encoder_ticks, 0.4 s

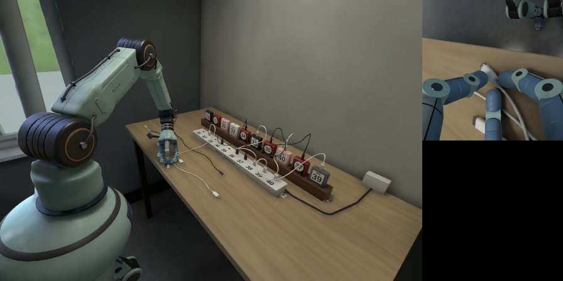R joints -37 54 93 -21 73 -10, 333 174 18, -33 -63 -71, 33 62 -71, 14, tips 0 -15 147, 13 8 146, -12 8 146. Torso joints 314. Base. Camera 25 -560 556, 53 70 -48, 81 -59 3
1622,2665,3105,1815,2879,1936,14,0,-15,147,13,8,146,-12,8,146,314,0,0,2048

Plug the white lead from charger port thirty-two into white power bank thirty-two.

1624,2670,3104,1813,2875,1937,20,0,-14,146,15,12,148,-17,11,149,314,0,0,2048
